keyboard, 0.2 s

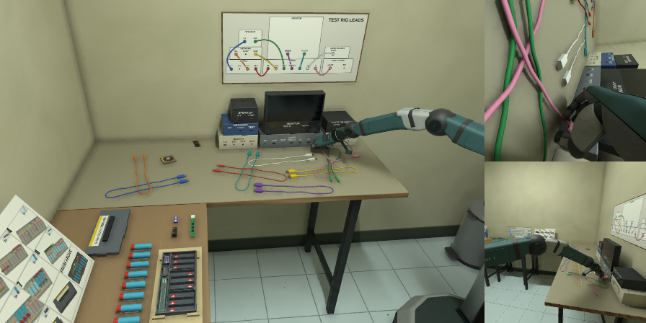R 404 804 1499, 9 74 67, -100 4 9, 0, tips 18 35 106, 19 56 108, 6 44 74. Base. Camera 1633, 1 51 86, 100 -2 0

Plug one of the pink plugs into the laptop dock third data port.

> r1 thumb 0 1 -1 index 1 1 0
